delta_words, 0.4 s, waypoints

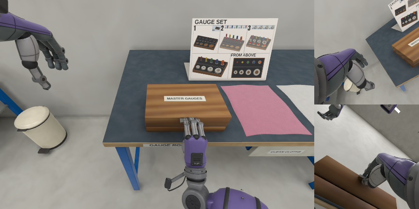R 100 384 290, 1 0 100, 0 -100 0, 4, tips 14 33 124, 20 52 125, 5 52 125, -12 52 122. L -239 186 282, -1 100 0, 0 0 -100, 61, tips 15 -9 125, 21 -84 125, 4 -85 125, -12 -85 122. Base. Head 0 46. Camera 1289, 0 72 70, 100 0 0

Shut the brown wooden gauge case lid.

R down 4 tipaway 0 close 4t504511497i500497499m500497498r500498499 L right 0 tipaway 0 open 1t500500500i500500500m500500500r500500500 B500500500 E500500
